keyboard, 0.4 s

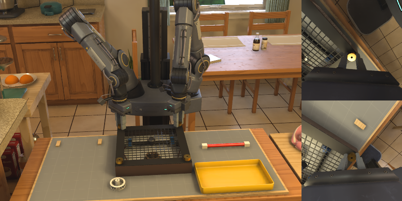R -145 761 1323, 0 100 0, -66 0 75, 25. L 110 761 1337, 0 100 0, 67 0 74, 25. Base. Camera 1592, -1 44 90, 100 2 0

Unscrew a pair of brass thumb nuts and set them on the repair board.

R> q48 x25 L> q48 x25
